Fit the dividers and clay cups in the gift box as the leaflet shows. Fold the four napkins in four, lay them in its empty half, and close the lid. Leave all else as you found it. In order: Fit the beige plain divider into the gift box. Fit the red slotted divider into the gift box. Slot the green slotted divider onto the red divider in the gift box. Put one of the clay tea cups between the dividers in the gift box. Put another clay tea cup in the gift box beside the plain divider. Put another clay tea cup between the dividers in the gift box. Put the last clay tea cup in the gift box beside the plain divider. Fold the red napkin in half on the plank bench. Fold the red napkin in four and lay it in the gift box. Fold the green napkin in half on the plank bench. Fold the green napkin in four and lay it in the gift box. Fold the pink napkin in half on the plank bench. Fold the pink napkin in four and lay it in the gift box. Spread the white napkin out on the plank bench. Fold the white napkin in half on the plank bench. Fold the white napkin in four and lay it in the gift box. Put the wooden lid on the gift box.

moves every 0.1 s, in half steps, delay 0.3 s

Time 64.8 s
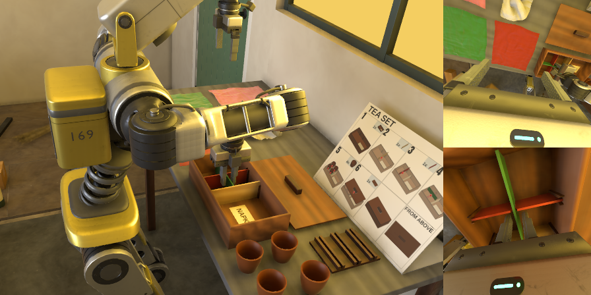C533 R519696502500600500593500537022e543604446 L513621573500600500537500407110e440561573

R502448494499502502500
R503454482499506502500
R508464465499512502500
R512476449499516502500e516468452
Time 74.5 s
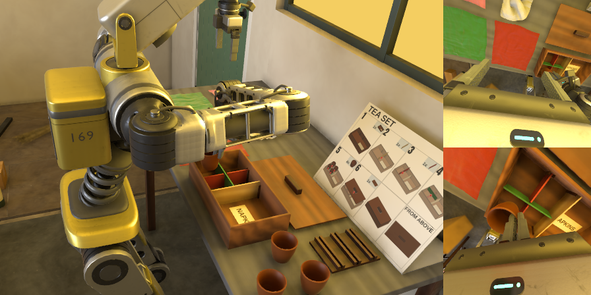C533 R510679510492600504592509461005e544604445 L513621573500600500537500407110e440562573

R500514500497500495500
R499514502
R499516502499500498500
R500518500
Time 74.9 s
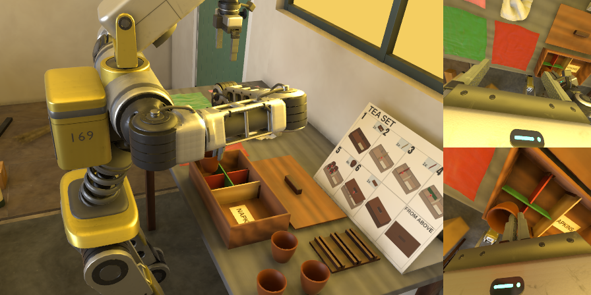C533 R510681510495600502592505461005e543604447 L513621573500600500537500407110e440562573

R500520500
R500518500
R500518500
R500518500
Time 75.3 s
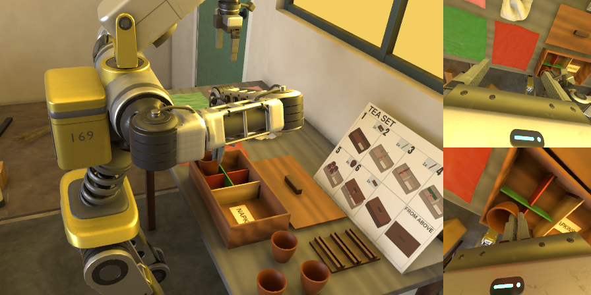C533 R510684510498600501592503461005e542606448 L513621573500600500537500407110e440562573

R500516500
R500514500
R500512500
R500510500
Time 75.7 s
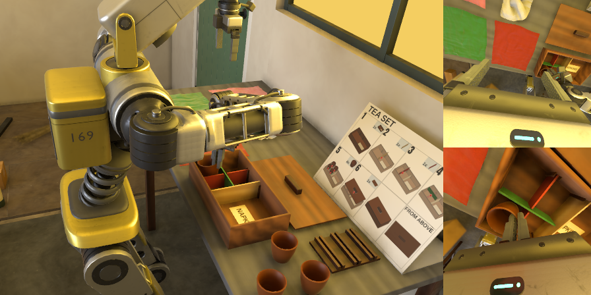C533 R510688510498600501592503461005e541608449 L513621573500600500537500407110e440562573

R500508500
R500508500
hold
R498508499
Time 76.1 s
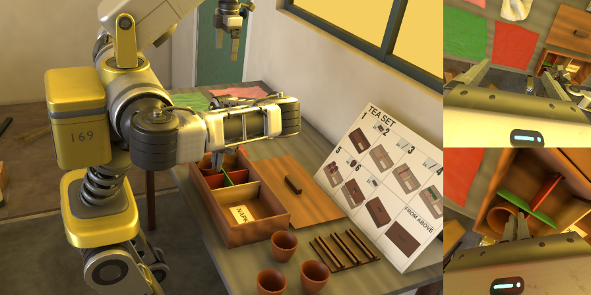C533 R510691510498600501592503461005e541610449 L513621573500600500537500407110e440562573

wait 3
R498506499
R498504499500500500500
R498502499
R498502499501500502500
R498502499503500505500
R496502499504500507500
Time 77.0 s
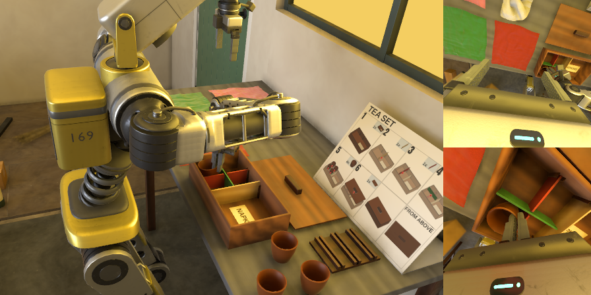C533 R510691510497600501592503461005e541610449 L512621573500600500537500407110e440562573

R496502501504500509500
R500502500502500509500
R500502500504500507500
R500502500504502507500
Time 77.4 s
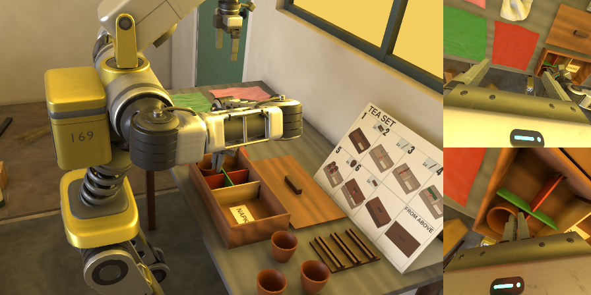C533 R510691510494600503592507461005e542611447 L513621573500600500537500407110e440562573

R498502499504502507500
R500504500502500507500
R500504500502500507500
R499504502503500505500
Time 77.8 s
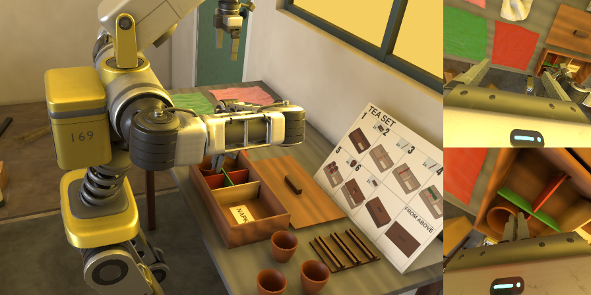C533 R510692510488599506591513461005e543613445 L513621573500600500537500407110e440562573

R498504499501500502500
hold
R498504499
hold
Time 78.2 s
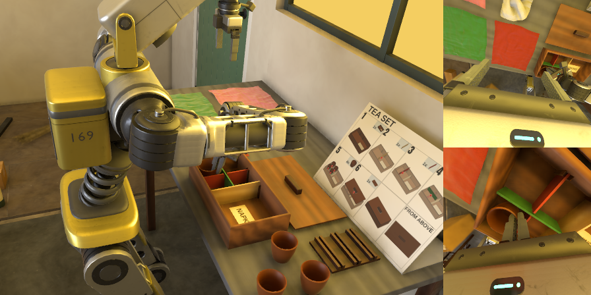C533 R510693510483598508590518461005e544615443 L513621573500600500537500407110e440562573

hold
hold
R498506499
hold
R498508499
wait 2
R498508499500500500510
R498508499500500500506
hold
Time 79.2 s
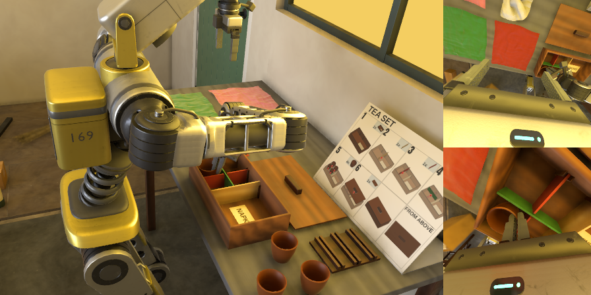C533 R510693510483598508590519461005e544615443 L512621572500600500537500407110e440562573

hold
hold
hold
R502498501
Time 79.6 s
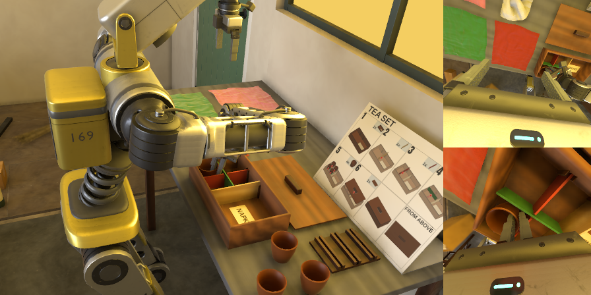C533 R509694510483598508590519461011e544615443 L512621573500600500537500407110e440562573

R502494499
R502486499
R502482499
R504476499
R504470499
R505462497
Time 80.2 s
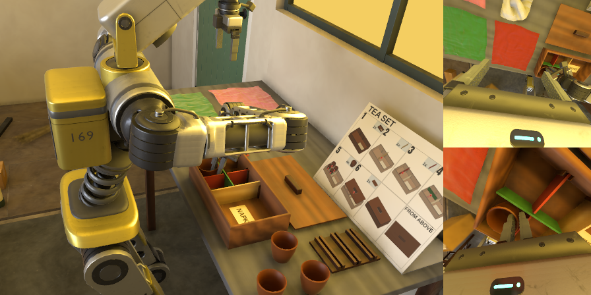C533 R510692510483598508590519461011e544614442 L513621573500600500537500407110e440562573

R504458493500500500511
R508454486
R513458475498500499500
R524468461497500497500
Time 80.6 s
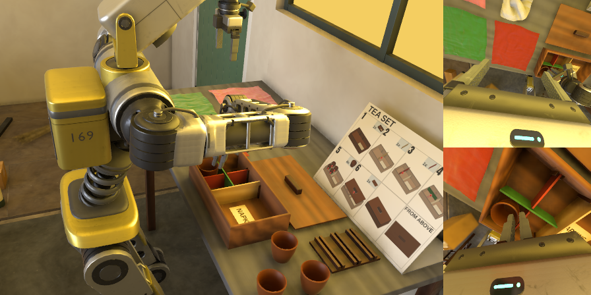C533 R511686510483598508590519461011e545611441 L513621573500600500537500407110e440562573

R530480444498500493500
R538490432496500493500
R543498423496500493500
R544502419495500490500
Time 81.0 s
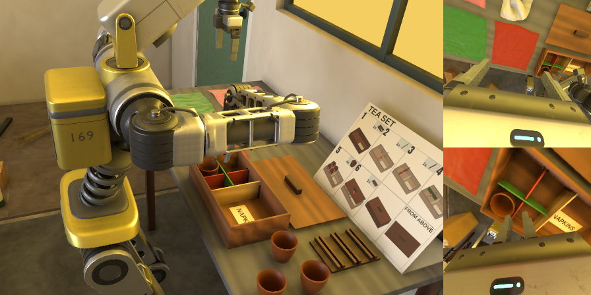C533 R514677504484598507590517460022e548605435 L512621573500600500537500407110e440562573

R544502419495498490500e509476432
R545502421494498492500 Le501492498
R545500421496500493500
R546500420496500491500
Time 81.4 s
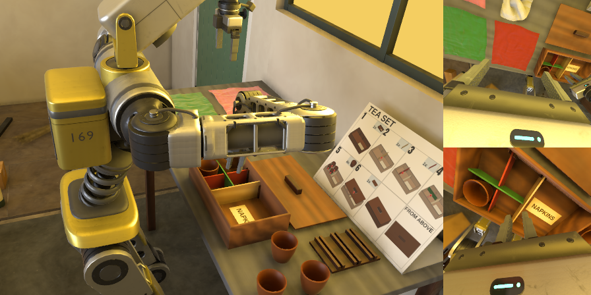C533 R523676488491599505591510460022e552601420 L513621573500600500537500407110e440562573

R544502419495500490500
R543502421495500490500
R543502421495500490500
R546500420496500491500
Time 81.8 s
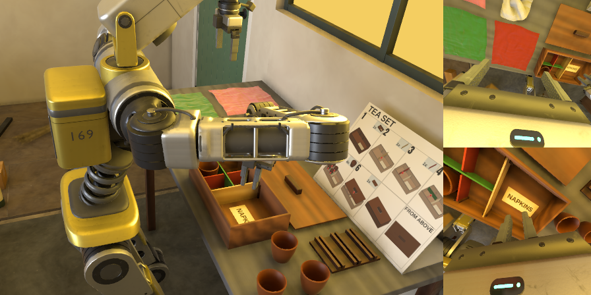C533 R534676468498600501592502460022e552596400 L513621573500600500537500407110e440561573

R546500420496500493500
R544500419494500492500
R543500421495500490500
R543500421495500490500
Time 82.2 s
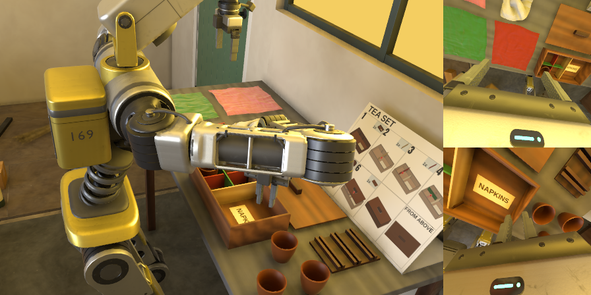C533 R543676453505600499592495460022e550595387 L512621573500600500537500407110e440561573

R543502421496500491500e461500439
R541506429496500493500
R535512437496500493500
R524520451
